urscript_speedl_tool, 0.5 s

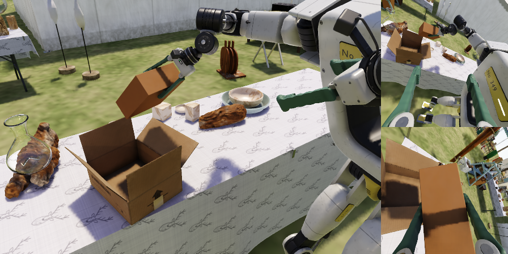R -142 418 1009, -79 61 3, -53 -71 46, 90. L 235 219 516, -23 46 86, 83 -36 42, 124. Camera 856, -1 52 86, 100 1 0

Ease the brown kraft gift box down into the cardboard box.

speedl(in_tool([0.103, -0.010, 0.063, -0.07, -0.04, 0.00]), a=5) # right
rq_move(86) # right
speedl(in_tool([0.000, 0.000, 0.000, 0.00, 0.00, 0.00]), a=5) # left
rq_move(0) # left
